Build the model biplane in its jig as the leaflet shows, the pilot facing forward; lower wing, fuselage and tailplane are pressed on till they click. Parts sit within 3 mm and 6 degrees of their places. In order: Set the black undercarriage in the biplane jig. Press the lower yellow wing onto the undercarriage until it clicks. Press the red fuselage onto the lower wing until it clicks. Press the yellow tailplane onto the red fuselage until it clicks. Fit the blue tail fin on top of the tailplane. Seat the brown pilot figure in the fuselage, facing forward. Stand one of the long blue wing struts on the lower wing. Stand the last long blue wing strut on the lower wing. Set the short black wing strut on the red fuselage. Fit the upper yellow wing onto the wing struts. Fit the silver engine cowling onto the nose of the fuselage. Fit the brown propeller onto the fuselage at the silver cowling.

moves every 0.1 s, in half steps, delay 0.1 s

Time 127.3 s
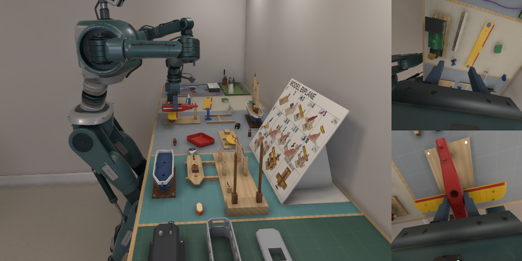C520 R477610628501600502507502400038e494534556 L490571699500600500600500506059e430532738

hold
R500498500
R500488500
R500478500
R500476500
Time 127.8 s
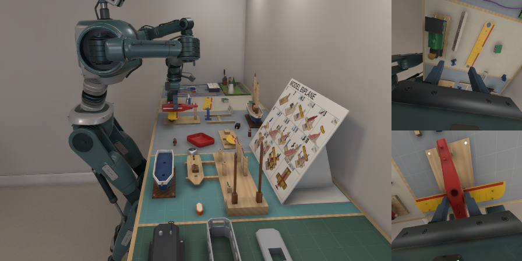C520 R477608628501600502507502400039e494533556 L490571699500600500600500506059e430532738

R494478499
R479482499
R468488497
R476494498
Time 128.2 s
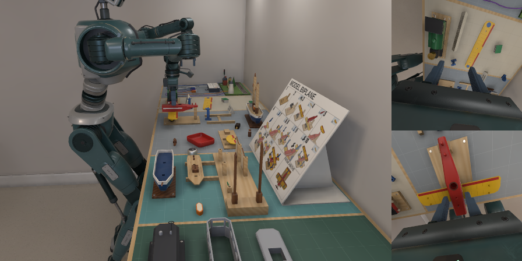C520 R473604627501600502507502400039e494530556 L490571698500600500600500506059e430532738

hold
R498500501
hold
hold
R500500500500500500471
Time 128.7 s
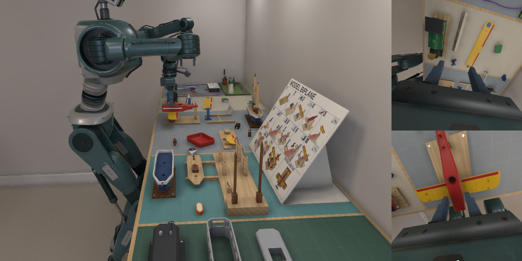C520 R472603628501600502507502400039e494530556 L490571699500600500600500506059e430532738

hold
hold
hold
hold
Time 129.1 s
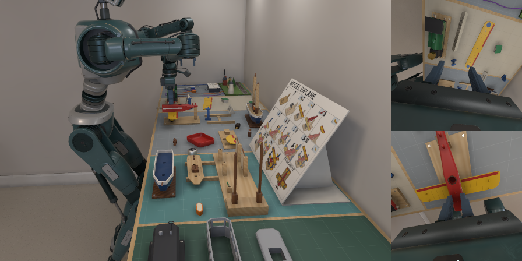C520 R472603628501600502507502400015e494530556 L490571698500600500600500506059e430532738

hold
hold
R500504500
R500510500
R500512500
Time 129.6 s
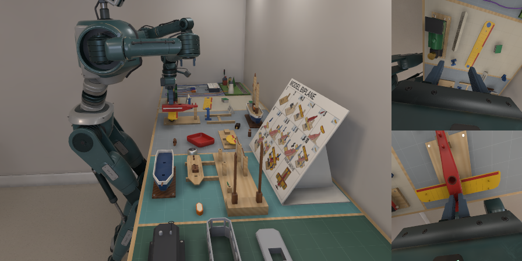C520 R472604628501600502507502400010e494531556 L490571698500600500600500506059e430532738

R500512500
R501516502
R501520502
R501522502
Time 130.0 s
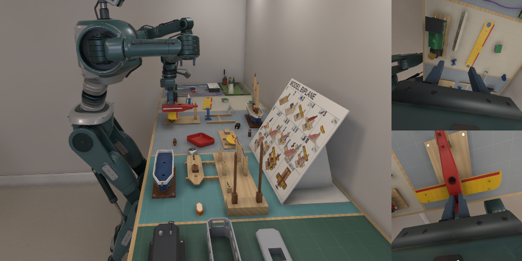C520 R471605628502600502507502400010e494531556 L490571698500600500600500506059e430532738

hold
hold
R500496500
R503472498500500500540
R515456486500500500540e502468476
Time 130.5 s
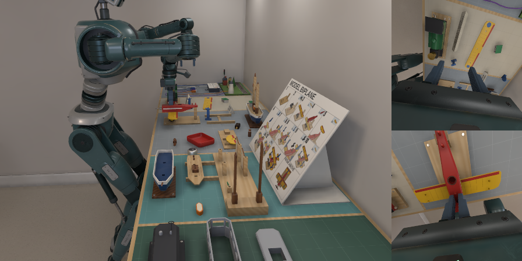C520 R472604628501600502507501400010e494531556 L490571699500600500600500506059e430532738

R527458469500500500540
R546476448500498500540
R563490432501498502540
R572500423501500502540
